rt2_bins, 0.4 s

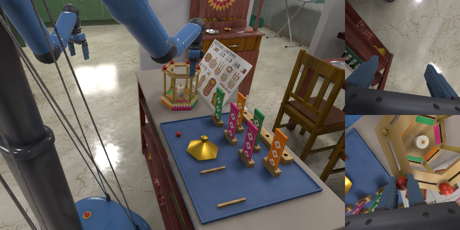R 648 -194 1028, 0 0 -100, 90 43 0, 22. L 482 418 1041, 0 0 -100, 0 100 0, 94. Base. Camera -376 -631 1535, 72 38 -57, 49 -87 3

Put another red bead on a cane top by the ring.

0 128 128 122 128 128 128 154 128 128 128 128 128 128 0 128 128 128
